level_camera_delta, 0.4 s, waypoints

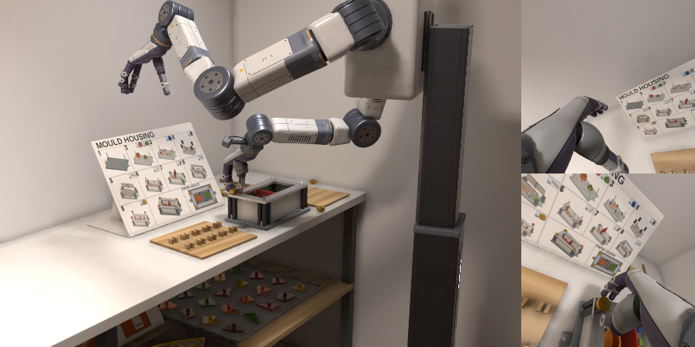R -77 559 2013, 0 100 0, -60 0 80, 28, tips 13 26 124, 26 67 126, 5 70 125, -10 43 57, -22 41 51. L -307 238 1856, 0 100 0, 91 0 -41, 96, tips 15 12 123, 21 -106 124, 4 -106 125, -13 -107 122, -28 -104 102. Base. Camera 666, 0 25 97, 100 0 0

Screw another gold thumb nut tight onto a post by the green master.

R499500499500500500504t502497500i498504500m501500500r500498505l500499506 L501500500 B500500500
